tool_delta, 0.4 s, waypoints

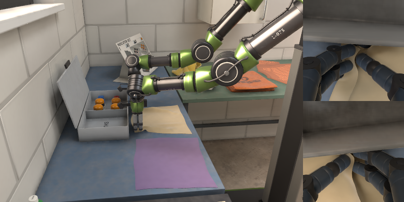R -90 576 1189, 0 100 0, -7 0 100, 1, tips 0 -12 146, 12 8 147, -12 4 147. L -66 575 1005, 0 100 1, -8 -1 100, 1, tips 0 12 146, 12 -6 147, -12 -7 147. Base. Camera 594, 0 41 91, 100 1 0

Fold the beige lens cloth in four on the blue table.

R500500504500500500499t500526485i500478489m500481489 L499500505500500500499t500483492i500512493m500513494 B500500500
